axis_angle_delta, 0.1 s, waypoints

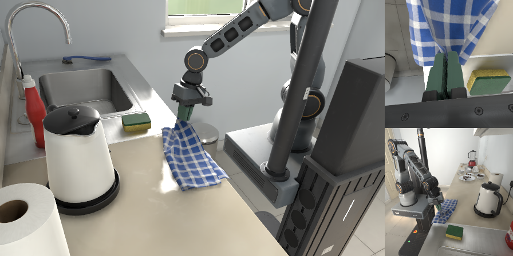R 203 353 88, -4 19 -98, -26 95 20, 3. Camera -525 713 557, 74 -40 -54, -44 -90 7

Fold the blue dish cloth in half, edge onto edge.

position: -1.2 2.2 3.3; rotation: -0.24 -0.02 -0.97 5.4; gripper: 0.6
